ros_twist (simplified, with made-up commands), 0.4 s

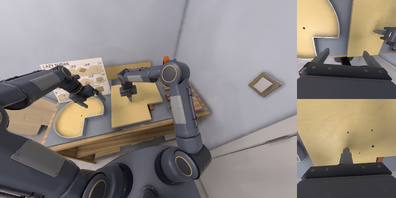R 529 5 92, 0 0 -100, 0 -100 0, 0. L 464 212 203, 0 -26 -97, 0 -97 26, 110. Base. Head -14 52. Camera 46 -17 689, 60 -15 -79, -24 -97 0

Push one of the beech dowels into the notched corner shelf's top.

right_twist: {linear: {x: 0.000, y: -0.001, z: -0.041}, angular: {x: 0.00, y: 0.00, z: 0.00}}
right_gripper: {position: 0.000}
left_twist: {linear: {x: -0.001, y: 0.000, z: 0.001}, angular: {x: 0.00, y: 0.00, z: 0.00}}
left_gripper: {position: 0.110}
cmd_vel: {linear: {x: 0.000, y: 0.000}, angular: {z: 0.000}}
head: {pan: 0.00, tilt: 0.00}
